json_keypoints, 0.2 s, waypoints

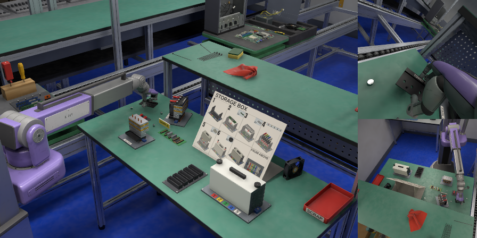R 923 69 40, 0 0 -100, 100 5 0, 21, tips 16 18 106, 16 79 105, 6 29 78, -8 30 69, -17 31 61. Base. Camera -689 -1171 1165, 72 46 -52, 54 -84 0
{"arm": {"points": [922.9, 69.3, 159.6, 902.5, 68.0, 39.6, 943.4, 70.2, 39.6], "thumb": [15.5, 17.8, 106.5], "index": [16.1, 78.6, 105.3], "middle": [5.6, 29.0, 77.8], "ring": [-8.2, 29.6, 68.7], "little": [-17.3, 30.6, 61.3]}, "base": [0.0, 0.0, 0.000]}

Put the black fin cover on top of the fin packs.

{"arm": {"points": [908.0, 61.2, 166.2, 888.3, 60.7, 46.2, 927.3, 62.1, 46.2], "thumb": [15.6, 18.9, 106.2], "index": [16.0, 76.6, 104.8], "middle": [5.6, 29.0, 77.6], "ring": [-8.7, 29.8, 67.3], "little": [-16.3, 30.7, 62.0]}}
